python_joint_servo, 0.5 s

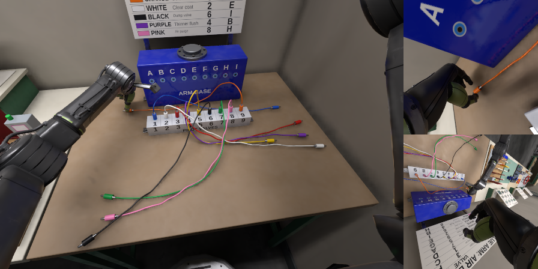R joints 124 12 -71 24 100 -98 -121, 635 -162 477, 80 -2 -60, -39 75 -54, 15, tips 15 26 124, 15 68 125, 6 44 74, -10 40 66, -22 39 60. L joints 71 16 -62 53 28 -71 27, 705 200 33, 1 33 -94, -100 3 0, 14, tips 15 -26 124, 15 -67 125, 7 -44 74, -10 -40 66, -21 -40 59. Torso joints 389. Base. Head -8 49. Camera 102 -11 505, 65 -9 -75, -14 -99 0
right.servo_j([2.156, 0.203, -1.245, 0.417, 1.742, -1.708, -2.119])
right.gripper.move(0.015)
right.move_thumb(0.015, 0.026, 0.124)
right.move_index(0.015, 0.068, 0.125)
right.move_middle(0.006, 0.044, 0.074)
right.move_ring(-0.010, 0.040, 0.066)
right.move_little(-0.022, 0.039, 0.060)
left.servo_j([1.233, 0.276, -1.075, 0.924, 0.484, -1.243, 0.464])
left.gripper.move(0.014)
left.move_thumb(0.015, -0.026, 0.124)
left.move_index(0.015, -0.067, 0.125)
left.move_middle(0.007, -0.044, 0.074)
left.move_ring(-0.010, -0.040, 0.066)
left.move_little(-0.021, -0.040, 0.059)
torso.move(0.389)
base.move(0.000, 0.000, 0.000)
head.move(-0.140, 0.847)

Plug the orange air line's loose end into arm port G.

right.servo_j([2.156, 0.200, -1.245, 0.411, 1.741, -1.708, -2.122])
right.move_thumb(0.015, 0.025, 0.124)
right.move_index(0.015, 0.067, 0.125)
right.move_little(-0.021, 0.039, 0.060)
left.servo_j([1.213, 0.240, -1.124, 0.880, 0.412, -1.225, 0.483])
left.move_middle(0.006, -0.044, 0.073)
left.move_ring(-0.010, -0.040, 0.065)
left.move_little(-0.022, -0.040, 0.059)
